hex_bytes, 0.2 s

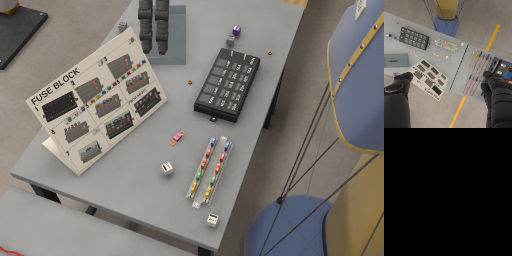R -63 588 704, 0 100 0, -9 0 -100, 152, tips 0 -92 177, 15 90 178, -15 90 178. Base. Camera 1251, 0 81 58, 100 0 0

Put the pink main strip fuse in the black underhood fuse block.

8058238008077FF80000080080080080080080080080080077F9547E0
